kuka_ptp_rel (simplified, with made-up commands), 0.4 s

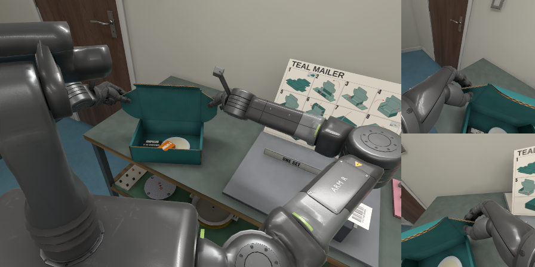R joints 108 51 -100 108 45 -49 127, 625 -144 980, 40 64 -66, 85 -52 0, 0, tips 13 41 123, 23 52 125, 6 55 126, -10 40 60, -21 40 54. L joints 73 46 -54 110 37 -70 108, 618 151 980, 43 -62 -66, -83 -56 -1, 0, tips 14 -40 123, 22 -52 124, 7 -55 126, -10 -40 61, -21 -40 55. Torso joints 204. Base. Camera -83 -154 1441, 76 5 -65, 8 -100 3

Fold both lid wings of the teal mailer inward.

R: PTP_REL {A1 0.23, A2 -5.20, A3 -0.26, A4 3.62, A5 -6.01, A6 -15.00, A7 14.06}
R: GRIP(0.5)
R: SET_index({index_x -0.6, index_y -1.2, index_z -0.5})
R: SET_ring({ring_x 0.1, ring_y 0.2, ring_z -1.5})
R: SET_little({little_x -0.5, little_y 1.1, little_z -2.1})
L: PTP_REL {A1 1.12, A2 -5.27, A3 -2.98, A4 2.67, A5 -9.53, A6 -12.59, A7 12.04}
L: SET_ring({ring_x 0.1, ring_y -0.9, ring_z -3.0})
L: SET_little({little_x -0.2, little_y 0.4, little_z -2.5})
